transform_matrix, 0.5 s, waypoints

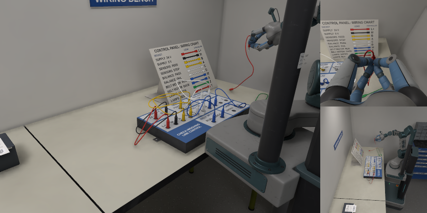R 448 -338 1112, 84 13 -53, -25 -77 -59, 5, tips 0 -15 156, 12 0 155, 0 10 153, -9 0 153. Base. Camera -371 663 1317, 79 -46 -41, -50 -86 0
matrix: 0.487 -0.252 0.836 0.448 -0.628 -0.767 0.135 -0.338 0.607 -0.590 -0.532 1.112; gripper: 0.005; thumb: 0.000 -0.015 0.156; index: 0.012 0.000 0.155; middle: 0.000 0.010 0.153; ring: -0.009 0.000 0.153
base: 0.000 0.000 0.000

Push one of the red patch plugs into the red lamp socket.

matrix: 0.667 -0.060 0.743 0.384 -0.448 -0.829 0.336 -0.262 0.595 -0.556 -0.580 1.044; gripper: 0.000; thumb: 0.000 0.008 0.139; index: -0.021 0.000 0.129; middle: 0.000 -0.021 0.129; ring: 0.020 0.000 0.130
